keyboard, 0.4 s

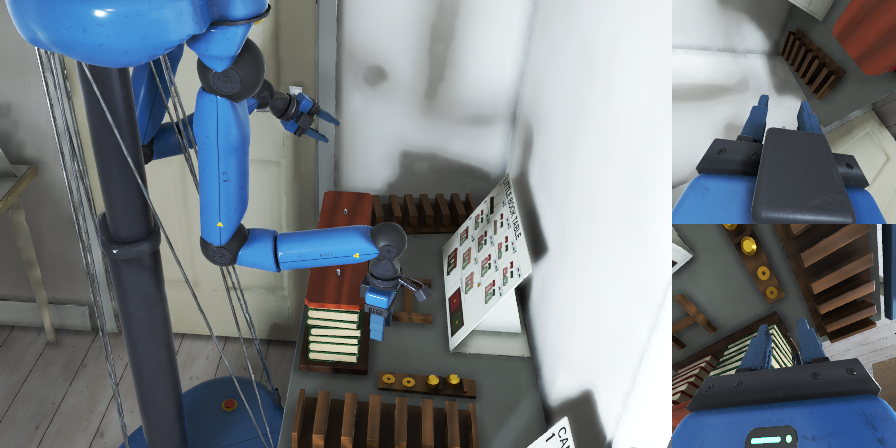R 112 1022 1105, -1 100 -1, -37 -1 -93, 38. L -5 841 1661, 76 58 30, -54 82 -20, 43. Base. Camera 1209, 1 57 82, 100 -2 0

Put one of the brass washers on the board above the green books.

B 11 -16 4.0
